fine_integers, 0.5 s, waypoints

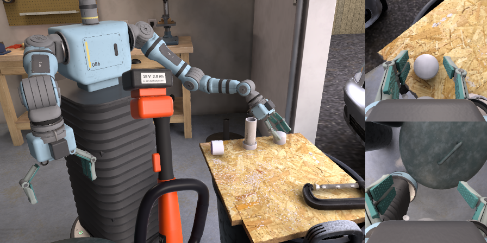R 521 -387 926, 0 0 -100, 0 -100 0, 120. L 598 453 781, 68 12 -72, 17 -98 0, 70. Camera 1132 -566 1333, -68 62 -41, 69 72 -4
52106,-38727,92616,-31414,3,1,11997,59777,45286,78066,-28441,-2500,-11497,7035

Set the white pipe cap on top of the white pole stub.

52111,-38739,92605,-31416,8,7,12000,59749,45293,77260,-28422,-2523,-11480,7033
